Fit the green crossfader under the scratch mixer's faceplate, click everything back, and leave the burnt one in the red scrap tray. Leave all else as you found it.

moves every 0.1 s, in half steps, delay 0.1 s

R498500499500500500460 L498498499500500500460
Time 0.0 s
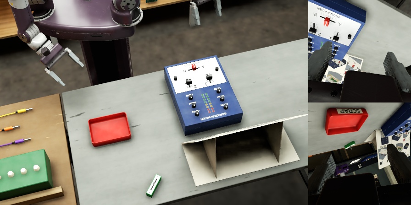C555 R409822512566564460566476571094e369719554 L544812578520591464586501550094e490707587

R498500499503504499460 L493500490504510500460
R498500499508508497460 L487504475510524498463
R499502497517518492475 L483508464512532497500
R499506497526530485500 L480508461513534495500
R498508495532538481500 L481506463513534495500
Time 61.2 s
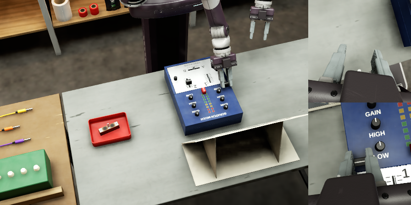C555 R562850519515580443403500475021e525743570 L599836571492582443401501516047e598720608

R497490501
R497476501
R488464508
R467458520
R444466532
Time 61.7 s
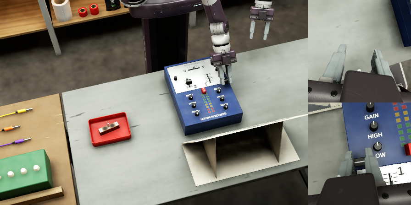C555 R561845520516580442403501475021e524739571 L599836571491582443401501516047e598720608

R424486543
R428506540500500500500
R453518527
R477518514
R491510505
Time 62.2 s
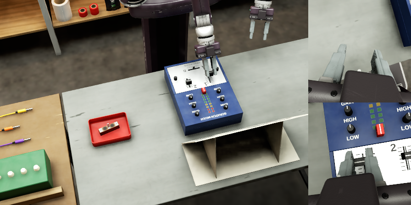C555 R546844528516580442403501474021e518732575 L598836572492582443401501516047e598720608

hold
hold
hold
hold
R497504501
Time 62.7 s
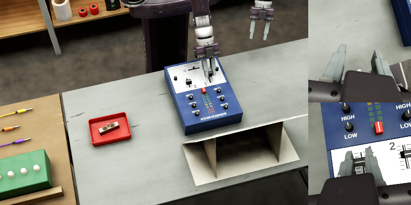C555 R546845529516580442403501475021e518733574 L599836571492582443401501516047e598720608

R497510501
R497512501
R497512501
R497514501500500500500
R497516501
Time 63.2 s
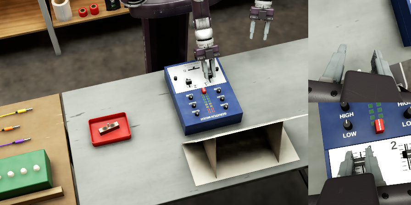C555 R546848528516580442403501475021e519736574 L599836571492582443401501516047e598720608

R497514501
R497510501
hold
R497510501502500501500
hold
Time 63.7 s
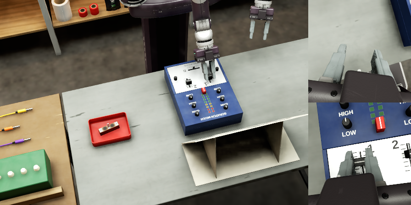C555 R546850529516580442403501474021e520738573 L599836572492582443401501516047e598720607

hold
R497506501
R497502501502500501515
hold
hold
hold
